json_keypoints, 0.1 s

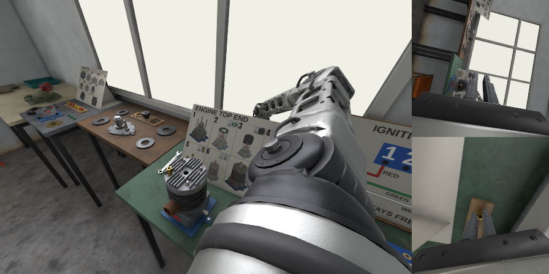R 172 -711 44, 0 0 -100, 48 -88 0, 12. L 480 269 219, 36 -93 0, 0 0 100, 13. Base. Head -60 34. Camera 84 -77 526, 41 -72 -57, -87 -50 0
{"right": {"points": [172.2, -711.0, 163.6, 164.1, -697.1, 43.6, 179.5, -725.4, 43.6]}, "left": {"points": [437.5, 381.5, 219.6, 480.0, 269.2, 235.7, 480.1, 269.3, 203.0]}, "base": [0.0, 0.0, 0.000], "head": [-1.051, 0.601]}

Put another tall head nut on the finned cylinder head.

{"right": {"points": [172.1, -711.0, 168.1, 165.2, -699.2, 48.1, 178.4, -723.4, 48.1]}, "head": [-1.049, 0.601]}
